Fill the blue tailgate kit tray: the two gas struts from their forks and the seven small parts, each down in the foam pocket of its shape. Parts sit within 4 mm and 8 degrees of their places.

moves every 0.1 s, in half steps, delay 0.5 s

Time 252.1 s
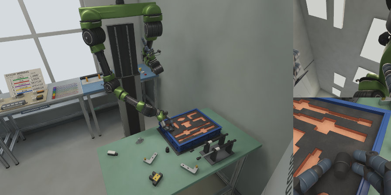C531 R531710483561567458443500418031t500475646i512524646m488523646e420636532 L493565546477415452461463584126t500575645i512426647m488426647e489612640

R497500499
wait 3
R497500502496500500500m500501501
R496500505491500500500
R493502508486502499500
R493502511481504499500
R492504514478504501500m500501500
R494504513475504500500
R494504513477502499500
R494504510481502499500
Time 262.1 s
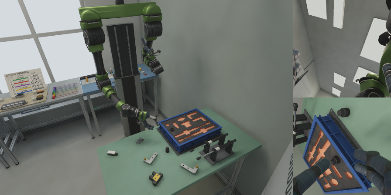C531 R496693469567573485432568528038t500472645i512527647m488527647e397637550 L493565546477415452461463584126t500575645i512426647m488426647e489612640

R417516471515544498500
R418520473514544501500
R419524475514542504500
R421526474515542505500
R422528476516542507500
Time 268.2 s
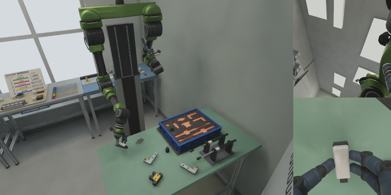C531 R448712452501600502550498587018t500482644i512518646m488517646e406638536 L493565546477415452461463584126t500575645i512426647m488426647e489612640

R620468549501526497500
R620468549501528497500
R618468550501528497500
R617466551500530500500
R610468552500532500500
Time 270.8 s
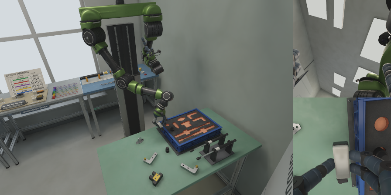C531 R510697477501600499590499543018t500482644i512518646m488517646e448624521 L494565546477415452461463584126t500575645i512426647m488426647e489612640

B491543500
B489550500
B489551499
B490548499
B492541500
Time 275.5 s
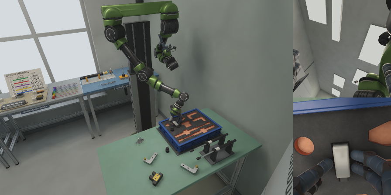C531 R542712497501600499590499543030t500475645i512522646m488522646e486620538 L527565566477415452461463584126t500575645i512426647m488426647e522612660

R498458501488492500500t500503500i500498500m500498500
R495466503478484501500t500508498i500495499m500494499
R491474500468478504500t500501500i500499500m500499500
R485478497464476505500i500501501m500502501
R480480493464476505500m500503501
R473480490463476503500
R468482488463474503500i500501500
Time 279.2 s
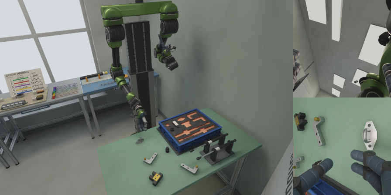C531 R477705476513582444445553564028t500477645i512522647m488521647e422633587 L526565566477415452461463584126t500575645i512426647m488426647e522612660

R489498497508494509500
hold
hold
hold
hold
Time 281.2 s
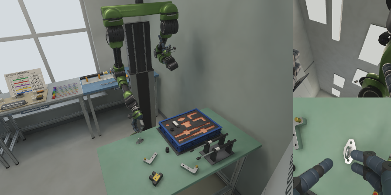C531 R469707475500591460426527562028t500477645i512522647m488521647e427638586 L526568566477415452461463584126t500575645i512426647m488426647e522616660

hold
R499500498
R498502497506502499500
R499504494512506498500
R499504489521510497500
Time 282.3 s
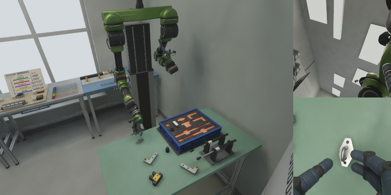C531 R469714474500595468429523567028t500477645i512522647m488521647e429644582 L526574566477415452461463584126t500575645i512426647m488426647e522620660

R501528497513508499500t500504500i500496500m500495500
R500534500507504501500i500495500
R500534500t500505500i500495500m500495500
R500522500t500505500i500495500m500494500
Rt500505500i500495500m500495500
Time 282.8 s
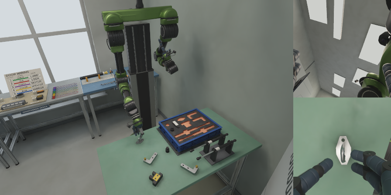C531 R469716472500600495440504580028t500477645i512522647m488521647e434646569 L527574566477415452461463584126t500575645i512426647m488426647e522620660

R500502500t500505500i500495500m500494500
Rt500505500i500495500m500494500
Rt500505500i500495500m500494500
Rt500505500i500495500m500494500
Rt500499500i500495500m500499499
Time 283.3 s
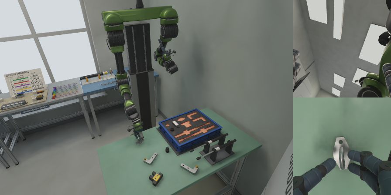C531 R469723472500600500442500581016t500483645i512516647m488515647e435646566 L526574566477415452461463584126t500575645i512426647m488426647e522620660

Rt500502499i500498499m500497498
Rt500506497i500496498m500494497
Rt500510496i500495497m500493497
Rt500510496m500492497
R500496500i500494497
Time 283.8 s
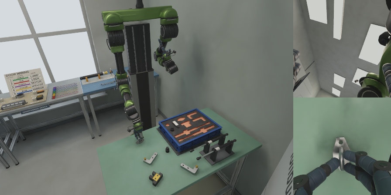C531 R469723472500600500442500581005t500488646i512510647m488510648e435646566 L526574566477415452461463584126t500575645i512426647m488426647e522620660

R500484500499500498500
R498470501497498495500
R500466504489496485500
R505472509482494476500
R513478515475494468500
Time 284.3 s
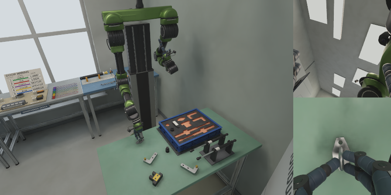C531 R469723472500600500442500581003t500489645i512509646m488509647e435646566 L526574566477415452461463584126t500575645i512426647m488426647e522620660

R519482521472496467500
R530480529470498467500
R540476535468500468500
R555466544468502468500
R564458551469506469500
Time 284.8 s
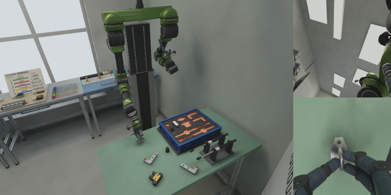C531 R470717473513599490440516579003t500489645i512509646m488509647e433645574 L526574566477415452461463584126t500575645i512426647m488426647e522620660

R566454552474510475500
R563456547483510482500
R563456542488510486500
R576454544491512492500
R590452552493514495500
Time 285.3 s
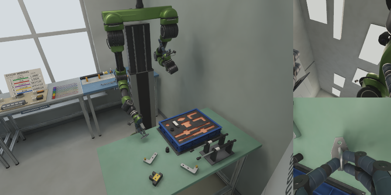C531 R481710481537587467448549571003t500489645i512509646m488509647e428642589 L526574566477415452461463584126t500575645i512426647m488426647e522620660

R605456555499514498500
R613468557506512503500
R618480557515512510500
R620486556522510515500
R623490554530508520500
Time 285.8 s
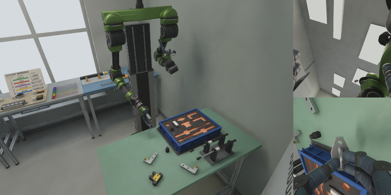C531 R495701490541579455459560569003t500489645i512510646m488509647e411639587 L526574566477415452461463584126t500575645i512426647m488426647e522620660

R624490551534504524500
R618494546535502526500
R610496539538502527500
R597504530538502527500
R588512521537500525500
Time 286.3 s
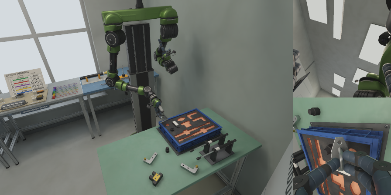C531 R521695503532585458463552577003t500489645i512510646m488509647e420645567 L526574566477415452461463584126t500575645i512426647m488426647e522620660

R572520514537500525500
R557524507534500524500
R539522503530500520500
R523520501525500516500
R509514500518500511500
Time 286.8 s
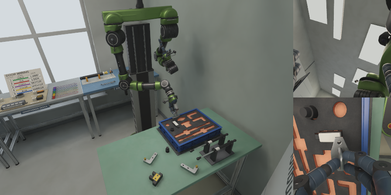C531 R548696513510599486457516589003t500489645i512509646m488509647e452645558 L527574566477415452461463584126t500575645i512426647m488426647e522620660

R503510501511500507500
hold
hold
R497500499
hold
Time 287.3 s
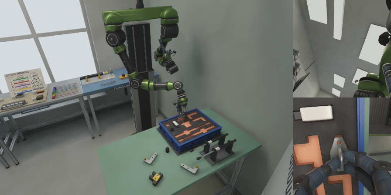C531 R557701514494599509457489590003t500489645i512509646m488509647e470639551 L527574566477415452461463584126t500575645i512426647m488426647e522620660

hold
hold
hold
R497498502
hold
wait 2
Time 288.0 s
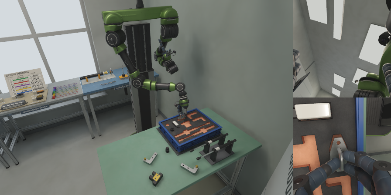C531 R557702514492599511457487589003t500489645i512509646m488509647e472639550 L527574566477415452461463584126t500575645i512426647m488426647e522620660

R497508499502496503500
R497518499501494506500
R497522499
R497520499501496502500
R498516501500498500500
R498514501t500506498i500495498m500494498
R498508501t500502499i500498499m500498499
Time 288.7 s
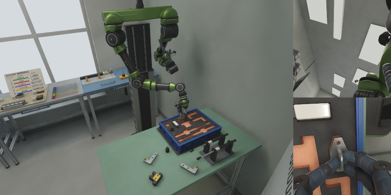C531 R557704515489599512455485588003t500489645i512509646m488509647e473638550 L527574566477415452461463584126t500575645i512426647m488426647e522620660

Rt500499500i500501500m500501500
Rt500498500i500502500m500502500
Rt500497500i500504500m500503500
Rt500496500i500505500m500504500
Rt500494500i500507500m500508500
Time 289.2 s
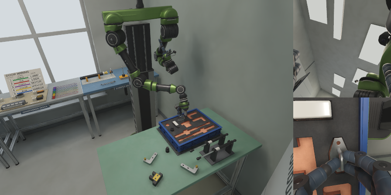C531 R557708515489599511454485588003t500489645i512510646m488509647e474638550 L527574566477415452461463584126t500575645i512426647m488426647e522620660

hold
hold
hold
Rm500500499
hold
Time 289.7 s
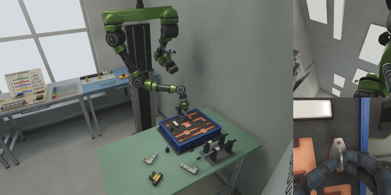C531 R557708515489599511454485588013t500484645i512515646m488514647e474638550 L527574566477415452461463584126t500575645i512426647m488426647e522620660

hold
R497482499
R497466499501500497500
R497464499499504487500
R494474497498508476500t500495500i500505500m500505500
R485484495499512466500t500487500i500513500m500513500
R481488490499512462500t500480500i500520500m500521500
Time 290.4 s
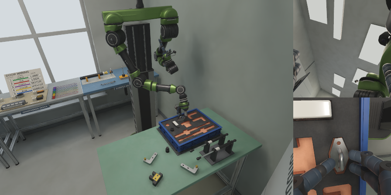C531 R557706514489599511454485588020t500481645i512518646m488518646e473638550 L527574566477415452461463584126t500575645i512426647m488426647e522620660

R471490486498514460500i500517500
R467490482497514458500t500490500m500511500
R461490476497516458500
R455490470498516460500
R450490464496516461500
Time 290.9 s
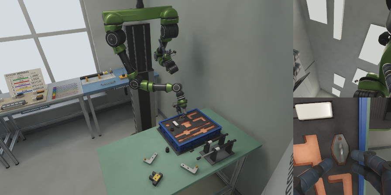C531 R556701513508599511458494590042t500470645i512529647m488529646e462642552 L527574566477415452461463584126t500575645i512426647m488426647e522620660

R444490458496518461500
R436490452494520462500
R429492444494522462500
R419496435492524466500
R411498429491526468500
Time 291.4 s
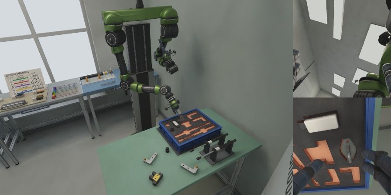C531 R548699507540591506470507595062t500460645i512539646m488539646e442646559 L527574566477415452461463584126t500575645i512426647m488426647e522620660

R406502424492528474500
R406506420494528481500
R407510417493530488500
R409514416494530494500
R409518416496530500500
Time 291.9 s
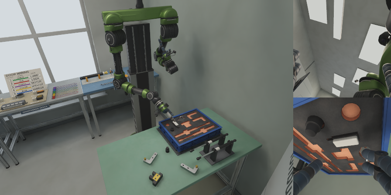C531 R529697492566574491493519598062t500460645i512539646m488539646e428646569 L526574566477415452461463584126t500575645i512426647m488426647e522620660

R410520415499528505500
R412522414500528509500
R413524412501528513500
R411526413504528519500
R411526413506526522500
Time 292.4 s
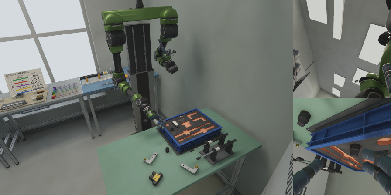C531 R511699475568569474514522596062t500460645i512539646m488539646e427645575 L526574566477415452461463584126t500575645i512426647m488426647e522620660

R412526414510526526500
R414524413511526528500
R416522417512524530500
R419520422514522529500
R427516433513518527500
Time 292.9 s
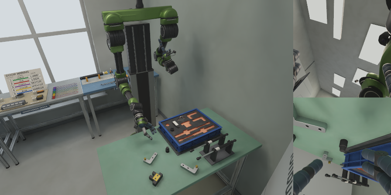C531 R490705455554575463532523592062t500460645i512539646m488539646e433646569 L526574566477415452461463584126t500575645i512426647m488426647e522620660

R439512445513516523500
R455508461510512517500
R470502476507508512500
R484500488
hold
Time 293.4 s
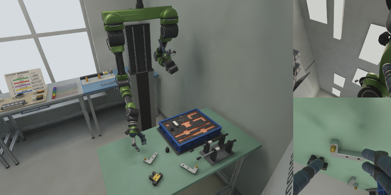C531 R471711436531588463543522588062t500460645i512539646m488539646e438646553 L526574566477415452461463584126t500575645i512426647m488426647e522620660

hold
hold
hold
hold
R501498502
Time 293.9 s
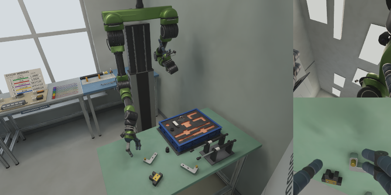C531 R464712431521592466546521586062t500460645i512539646m488539646e440645546 L526574566477415452461463584126t500575645i512426647m488426647e522620660

hold
hold
R501500502
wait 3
B503502500
B513506500
B527511500
B539516501
B548520501
B552522501
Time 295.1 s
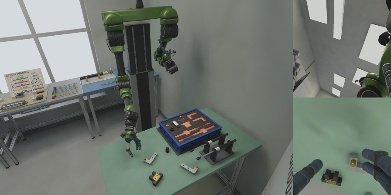C531 R465712431521592466546521586062t500460645i512539646m488539646e440645546 L527574566477415452461463584126t500575645i512426647m488426647e523620660

B552522501
B546519500
B536515500
B524510500
B511505500
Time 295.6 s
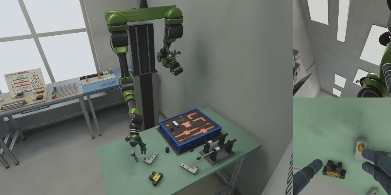C531 R478712415521592466546521586062t500460645i512539646m488539646e456645528 L540574551477415452461463584126t500575645i512426647m488426647e538621642

R494496506
hold
hold
hold
hold
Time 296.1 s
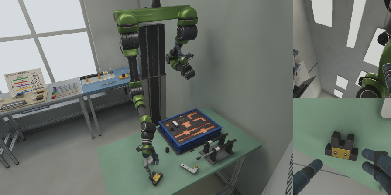C531 R494712399521592466546521586062t500460645i512539646m488539646e469645515 L556574534477415452461463584126t500575645i512426647m488426647e551620630

hold
hold
hold
hold
hold
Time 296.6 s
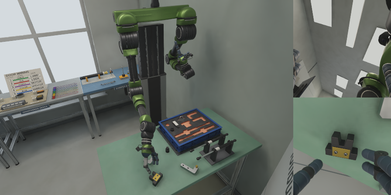C531 R493712400521592466546521586062t500460645i512539646m488539646e469645515 L555574535477415452461463584126t500575645i512426647m488426647e550620629

hold
hold
hold
hold
R499504498505502501500
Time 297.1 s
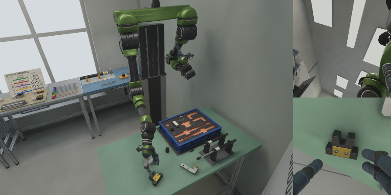C531 R493712399521592466546521586062t500460645i512539646m488539646e469645515 L555574535477415452461463584126t500575645i512426647m488426647e551620629

R500508496512506505500
R501512490519512510500
R501518490527516515500
R502520487532518516500
R501520490535520517500
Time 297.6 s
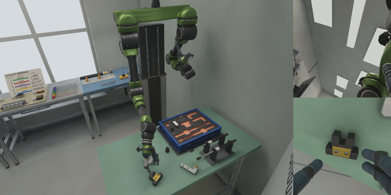C531 R493712399521592467546521586062t500460645i512539646m488539646e469645514 L555574535477415452461463584126t500575645i512426647m488426647e551620629

R500520491532518516500
R501520493529516514500
R501526497519510510500
R500530500513506506500t500504500i500496500m500496500
R499536503506504503500t500512500i500488500m500488500
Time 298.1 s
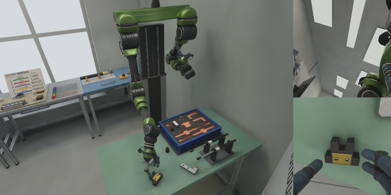C531 R493717397508599485555508583062t500460645i512539646m488539646e474641500 L555574535477415452461463584126t500575645i512426647m488426647e551620629

R498532501t500512500i500488500m500488500
R499522503t500503500i500497500m500497500
Rt500510497i500493498m500493498
Rt500519493i500485496m500486496
Rt500525491i500481495m500481495
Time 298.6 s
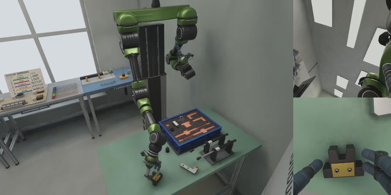C531 R493723396500600500561500579059t500462645i512538646m488538646e479634486 L555574535477415452461463584126t500575645i512426647m488426647e551620629

Ri500481495
Rt500524492i500479495m500479495
hold
hold
R498484501498498501500
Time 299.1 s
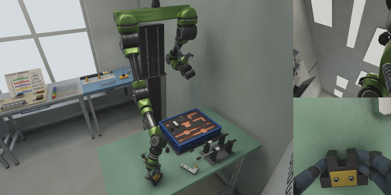C531 R493726396500600500562500579042t500471644i512530646m488530646e480633484 L555574535477415452461463584126t500575645i512426647m488426647e551620629

R501470502495496503500
R504466502486488503500
R507472505477482504500
R511478515471476505500
R515480522467472507500
R520482530467470507500
R523484535468468504500
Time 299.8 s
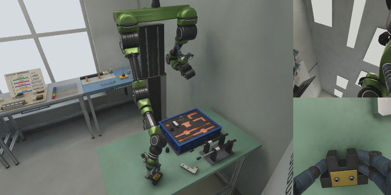C531 R493723396499600497559503580042t500471644i512530646m488530646e479635488 L555574535477415452461463584126t500575645i512426647m488426647e551620629

R527484540470468503500
R527482544470466503500
R529480548471466502500
R529480550473464501500
R531476551476464502500
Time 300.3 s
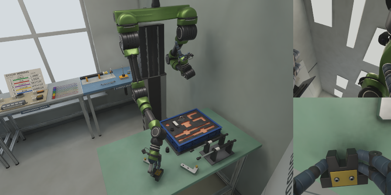C531 R496719400497597475542524587042t500471644i512530646m488530646e474643507 L555574535477415452461463584126t500575645i512426647m488426647e551620629

R531474554476462502500
R532472556478460501500
R533472557481460499500
R533468557484458500500
R533466557485458502500
